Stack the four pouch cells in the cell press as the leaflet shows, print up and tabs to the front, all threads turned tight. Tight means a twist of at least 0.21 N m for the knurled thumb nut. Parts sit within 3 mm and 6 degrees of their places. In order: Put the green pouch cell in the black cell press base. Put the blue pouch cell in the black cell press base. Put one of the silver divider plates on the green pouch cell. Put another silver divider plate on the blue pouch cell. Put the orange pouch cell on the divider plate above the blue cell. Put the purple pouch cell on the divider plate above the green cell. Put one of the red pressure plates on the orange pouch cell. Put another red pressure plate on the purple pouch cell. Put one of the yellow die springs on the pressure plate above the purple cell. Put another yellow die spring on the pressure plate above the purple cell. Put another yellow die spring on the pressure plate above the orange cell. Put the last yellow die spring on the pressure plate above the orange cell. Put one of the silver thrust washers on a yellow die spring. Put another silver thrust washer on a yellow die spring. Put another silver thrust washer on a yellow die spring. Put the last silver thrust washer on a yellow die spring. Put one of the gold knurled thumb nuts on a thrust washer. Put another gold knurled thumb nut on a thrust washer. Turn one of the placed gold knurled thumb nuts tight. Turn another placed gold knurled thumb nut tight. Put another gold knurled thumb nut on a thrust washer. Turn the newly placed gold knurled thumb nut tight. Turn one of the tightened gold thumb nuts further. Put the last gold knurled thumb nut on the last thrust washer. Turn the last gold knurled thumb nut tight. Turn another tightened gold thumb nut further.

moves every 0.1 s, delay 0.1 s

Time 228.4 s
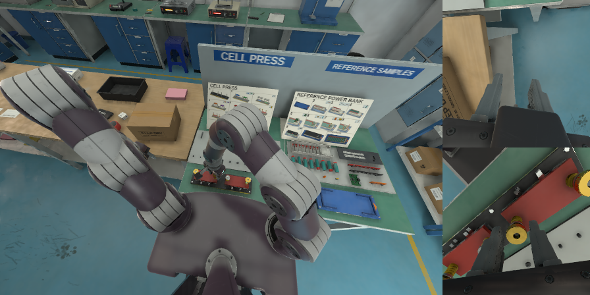C558 R492683317501600500415501553037e511561297 L414665328513598512461517409039e425544301

R501500499500443500500
R501499499500443500500
R501499499500443500500
R501500499500443500500
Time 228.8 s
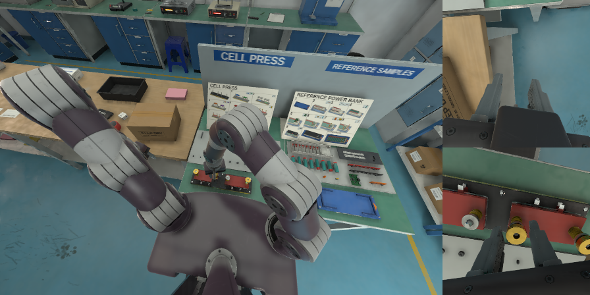C558 R492683317500600500405500470037e511561297 L414665328513598512461517409039e425544301

R501499500500443500500
R501499500501442500500
R501499499501443500500e497499502 Le499501500
R501499499500443499500
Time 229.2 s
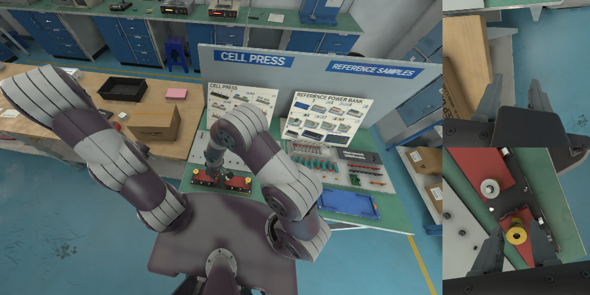C558 R492683318500600500462500407037e511561297 L414665328513598512461517409039e425544301

R500500499500443499500
R500500499500443500500
R501499499500443500500
R501499499501443500500
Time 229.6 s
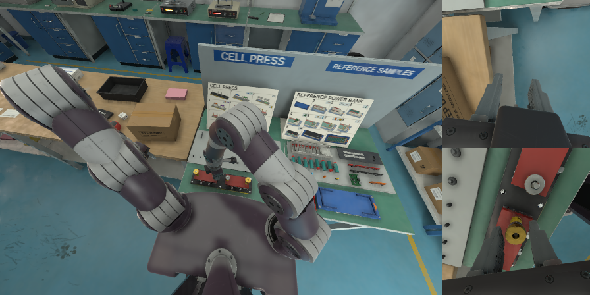C558 R492683317500600500546500411037e510561298 L414665328513598512461517409039e425544301

R501499499500443500500
R501499499500443500500
R501499499500443500500
R501500499500443500500
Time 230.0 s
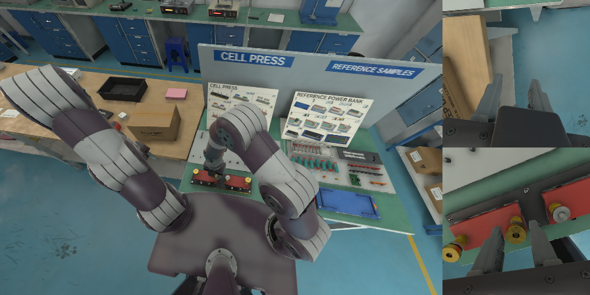C558 R492683318500600500597500478037e511561298 L414665328513598512461517409039e425544301

R501500499500447500484
R501499499500467500500
hold
R501499499500499501493
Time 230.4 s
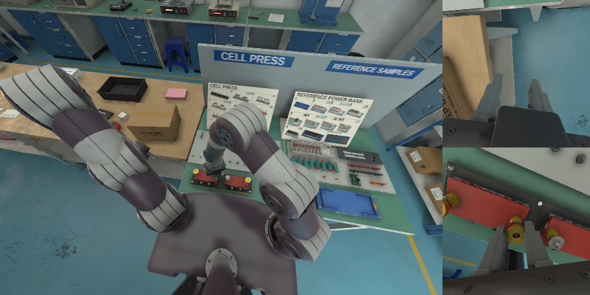C558 R492683317500600499592500538025e511561298 L414665328513598512461517409039e425543301

hold
hold
R501499499500525500500
R501499499500550500500
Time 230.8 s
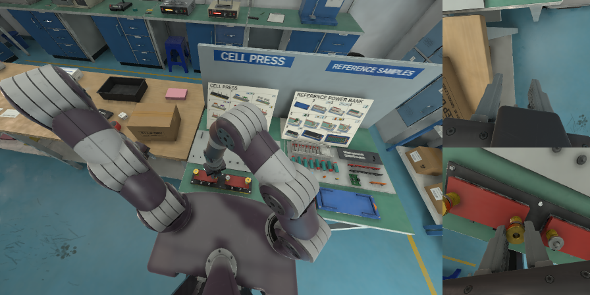C558 R492683317500600499594500534025e511561298 L414665328513598512461517409039e425543301

R501499499500558500500
R501499499500559500500
R501499499500559500500
R501499499500559500500
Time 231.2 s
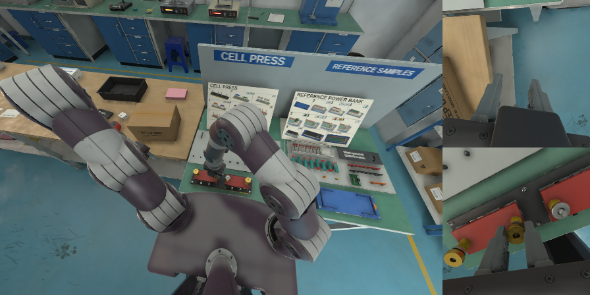C558 R492683317500600500586500449025e511561298 L414665328513598512461517409039e426543301

R501499499500559501500
R502499499500559501500
R502499499500559500500
R502499499500559500500
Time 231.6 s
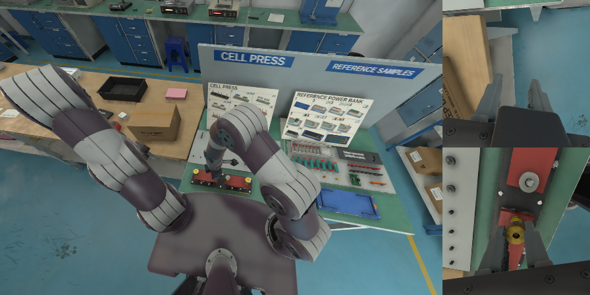C558 R493683318500600500514500401025e511561297 L414665328513598512461517409039e426543301

R502499499500559500500
R502499499500560500500
R502499499500559500500
R502499499500559500500
